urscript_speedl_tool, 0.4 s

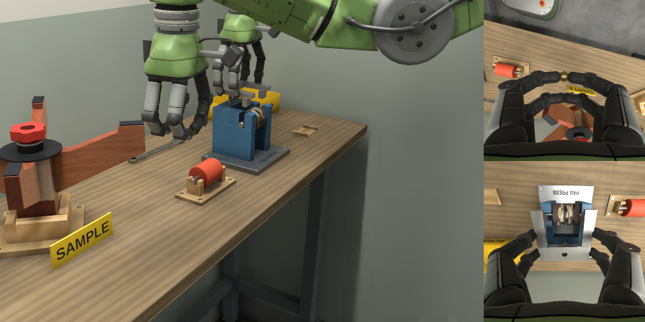R 4 289 1080, 0 100 0, -48 0 -88, 81, tips 18 -48 146, 18 49 146, -18 48 147, -18 -49 146. L -82 265 703, 0 100 0, -34 0 -94, 8, tips 18 11 131, 18 -13 130, -18 -6 130, -18 6 129. Base. Camera 447, 1 39 92, 100 -3 0

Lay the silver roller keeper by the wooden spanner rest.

speedl(in_tool([0.053, -0.103, -0.038, 0.12, 0.11, -0.73]), a=5) # right
rq_move(121) # right
set_thumb([0.000, 0.000, 0.000]) # right
set_index([0.000, 0.000, 0.000]) # right
set_middle([0.000, 0.000, 0.000]) # right
set_ring([0.000, 0.000, 0.000]) # right
speedl(in_tool([0.000, 0.000, 0.000, 0.00, 0.00, 0.00]), a=5) # left
rq_move(255) # left
set_thumb([0.000, 0.000, 0.000]) # left
set_index([0.000, 0.000, 0.000]) # left
set_middle([0.000, 0.000, 0.000]) # left
set_ring([0.000, 0.000, 0.000]) # left
set_base([0.000, 0.000, 0.000])
